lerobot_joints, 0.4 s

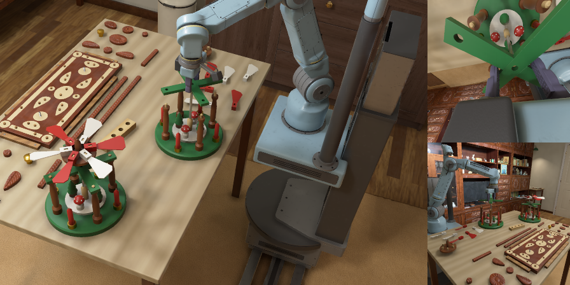R joints -40 19 11 90 -29 85 27, 384 360 222, 0 0 -100, 0 -100 0, 51. Torso joints 373. Base. Camera -42 1494 1163, 20 -69 -69, -93 -35 8
{"j1.pos": -39.8, "j2.pos": 18.6, "j3.pos": 11.1, "j4.pos": 89.7, "j5.pos": -28.6, "j6.pos": 85.3, "j7.pos": 26.7, "grip.pos": 71, "t1.pos": 373.0, "forward.pos": 0.0, "left.pos": 0.0, "turn_left.pos": 0.0}

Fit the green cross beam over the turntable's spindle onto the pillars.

{"j1.pos": -39.9, "j2.pos": 19.7, "j3.pos": 11.1, "j4.pos": 93.2, "j5.pos": -26.8, "j6.pos": 79.6, "j7.pos": 29.2, "grip.pos": 58, "t1.pos": 373.0, "forward.pos": 0.0, "left.pos": 0.1, "turn_left.pos": 0.0}
